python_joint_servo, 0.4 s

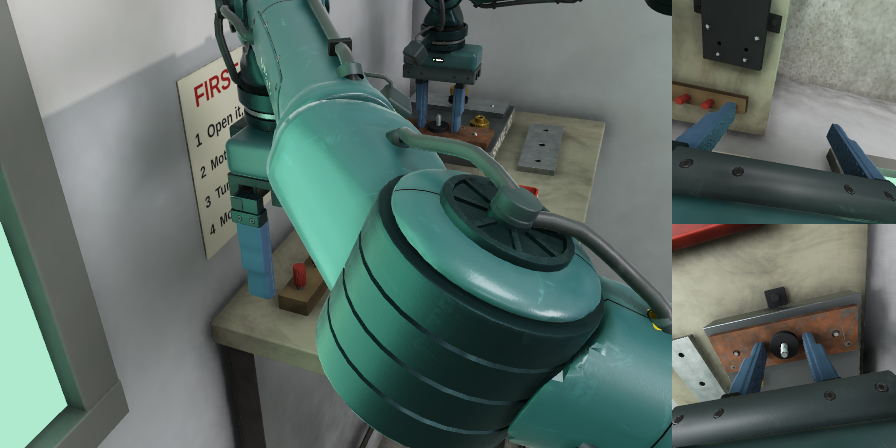R joints -59 132 45 63 -62 82 -86, 542 -442 904, 0 0 -100, 100 2 0, 44. L joints 114 18 -97 71 111 -98 53, 521 82 1000, 0 0 -100, 0 100 0, 110. Torso joints 267. Base. Camera 284 493 1317, 37 -76 -53, -91 -41 -3
right.servo_j([-1.023, 2.306, 0.784, 1.097, -1.086, 1.437, -1.508])
right.gripper.move(0.044)
left.servo_j([1.986, 0.316, -1.699, 1.236, 1.942, -1.703, 0.920])
left.gripper.move(0.110)
torso.move(0.267)
base.move(0.000, 0.000, 0.000)

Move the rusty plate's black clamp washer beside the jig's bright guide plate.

right.servo_j([-1.024, 2.309, 0.785, 1.095, -1.085, 1.437, -1.508])
right.gripper.move(0.004)
